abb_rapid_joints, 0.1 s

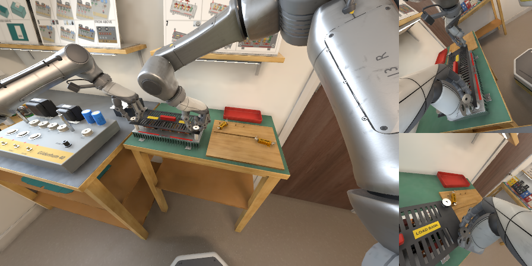R joints 125 28 -111 87 -69 94 -35, 548 -24 97, 0 0 -100, 24 -97 0, 18, tips 16 35 134, 26 69 135, 6 68 135, -11 44 67. L joints 72 65 -48 95 119 -81 -45, 633 239 98, 0 1 -100, 4 100 1, 18, tips 16 -35 134, 26 -69 135, 7 -69 134, -11 -44 67. Torso joints 563. Base. Head -5 41. Camera 141 -5 421, 75 -6 -65, -8 -100 0
T_ROB_R: MoveAbsJ [125.4,28.1,-111.5,87.4,-69.3,94.2,-35.0], vmax, fine, tool0;
T_ROB_R: g_MoveTo 17.6;
T_ROB_R: Set_thumb [16.0,34.5,133.6];
T_ROB_R: Set_index [26.2,68.7,135.4];
T_ROB_R: Set_middle [6.0,68.0,134.7];
T_ROB_R: Set_ring [-11.0,43.6,67.0];
T_ROB_L: MoveAbsJ [72.1,65.3,-47.9,95.5,119.0,-81.2,-44.6], vmax, fine, tool0;
T_ROB_L: g_MoveTo 18.3;
T_ROB_L: Set_thumb [15.9,-34.6,133.9];
T_ROB_L: Set_index [25.6,-68.7,135.0];
T_ROB_L: Set_middle [7.1,-69.4,134.0];
T_ROB_L: Set_ring [-10.5,-43.8,66.6];
Set_torso [563.5];
Set_base [0.0,0.0,0.0];
Set_head [-4.7,40.6];

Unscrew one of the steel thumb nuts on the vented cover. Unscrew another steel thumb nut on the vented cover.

T_ROB_R: MoveAbsJ [126.4,33.9,-108.0,99.0,-83.2,84.3,-51.9], vmax, fine, tool0;
T_ROB_R: g_MoveTo 2.5;
T_ROB_R: Set_thumb [16.6,48.7,129.3];
T_ROB_R: Set_index [24.5,60.9,133.0];
T_ROB_R: Set_middle [6.1,61.7,132.3];
T_ROB_R: Set_ring [-10.9,44.0,64.0];
T_ROB_L: MoveAbsJ [70.5,72.8,-51.6,109.7,104.2,-64.6,-11.2], vmax, fine, tool0;
T_ROB_L: g_MoveTo 3.3;
T_ROB_L: Set_thumb [17.1,-50.4,128.8];
T_ROB_L: Set_index [24.5,-61.6,132.8];
T_ROB_L: Set_middle [6.9,-63.6,131.8];
T_ROB_L: Set_ring [-10.5,-44.3,63.7];
Set_base [0.0,-0.1,0.0];
